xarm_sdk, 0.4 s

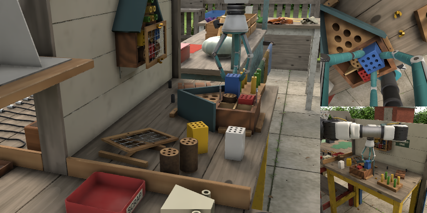R 381 -341 989, 2 6 -100, -100 -6 -2, 41, tips 0 -29 198, 17 11 198, -27 16 199. Base. Camera 738 820 1310, -9 -94 -34, -99 10 -2
arm.set_servo_cartesian([380.7, -341.2, 988.8, -178.9, 3.4, -86.4])
arm.set_gripper_position(201)
arm.move_thumb(0.0, -29.0, 198.4)
arm.move_index(17.4, 11.0, 198.2)
arm.move_middle(-27.3, 16.2, 198.9)
base.move(0.0, 0.0, 0.0)

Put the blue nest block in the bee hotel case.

arm.set_servo_cartesian([381.2, -341.1, 975.8, -178.9, 3.4, -86.4])
arm.set_gripper_position(131)
arm.move_thumb(0.0, -13.8, 194.5)
arm.move_index(3.5, 2.8, 193.2)
arm.move_middle(-8.2, 0.3, 192.0)
base.move(-0.1, 0.2, 0.0)
